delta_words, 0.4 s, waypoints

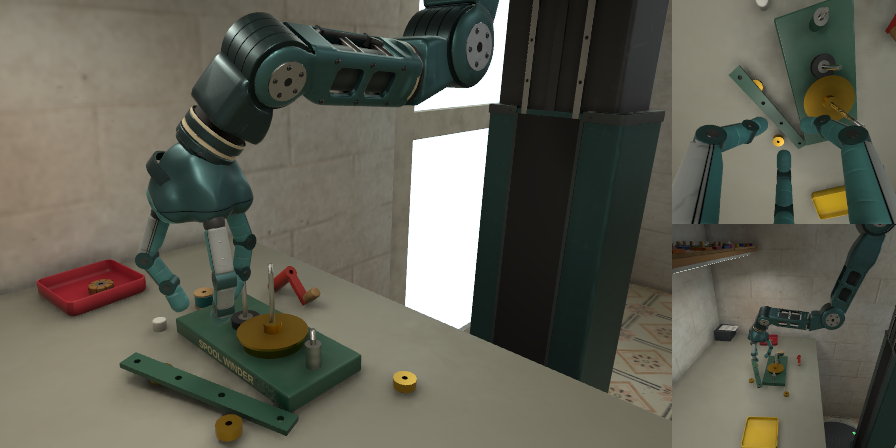R -129 230 466, 1 100 1, 100 -1 -1, 45, tips 0 -31 152, 26 15 152, -26 15 152. Base. Camera 340, 0 31 95, 100 0 0

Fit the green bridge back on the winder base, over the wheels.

R left 12 down 53 near 24 ccw 6 open 1t500500500i500500500m500500500
